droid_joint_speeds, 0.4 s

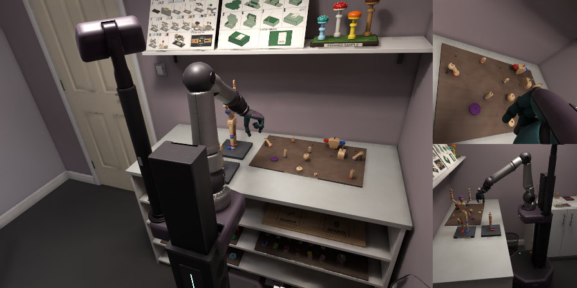R joints -17 10 -11 111 -42 43 73, 505 -33 217, -5 -6 -100, 76 -65 0, 27, tips 15 18 124, 15 75 125, 6 43 74, -10 40 66, -21 39 60. Torso joints 644. Base. Camera -644 -398 859, 77 39 -50, 39 -91 -10

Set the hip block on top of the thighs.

[0.38, 0.33, -0.18, -0.25, 0.28, -0.38, 0.07, 0.72, 0.000, 0.000, 0.000, 0.000, 0.000, 0.000, 0.000, 0.000, 0.000, 0.000, 0.000, 0.000, 0.000, 0.000, 0.000, 0.000, 0.000, 0.000, 0.000]
